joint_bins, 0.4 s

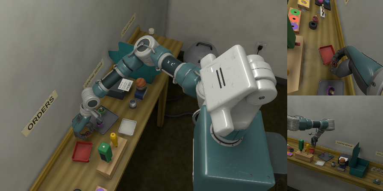R joints 75 49 -110 80 95 -32 -14, 560 -212 115, -17 -7 -98, 74 65 -17, 22, tips 15 29 124, 24 65 125, 6 67 125, -10 43 56, -22 42 51. Torso joints 915. Base. Camera 221 311 1185, 8 -59 -81, -99 -12 0

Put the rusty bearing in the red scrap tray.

102 87 157 69 169 99 39 17 129 131 126 128 126 127 128 126 127 128 128 128 128 128 128 128 128 128 128
